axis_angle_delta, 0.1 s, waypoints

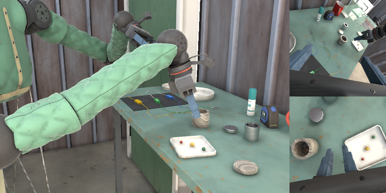R 865 35 77, 33 12 -93, 33 -94 0, 22. L 630 299 219, 81 -35 -47, -21 -92 32, 110. Camera 1069 -800 372, -39 88 -28, 92 40 0

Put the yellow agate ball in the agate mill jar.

right position: 0.5 -6.2 -1.6; rotation: -0.03 0.07 -1.00 4.3
left position: 0.0 0.0 -0.1
